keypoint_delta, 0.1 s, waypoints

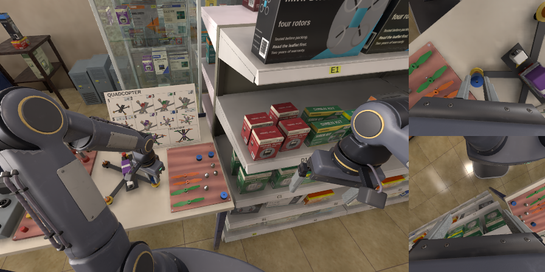R 275 397 200, 0 100 0, -97 0 23, 110. L -208 646 385, 0 100 0, -90 0 44, 26. Base. Camera 702, 0 72 70, 100 0 0

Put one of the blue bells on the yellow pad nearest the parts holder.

R500500499500500501500499501 L500512500523499489476499512 B501500500
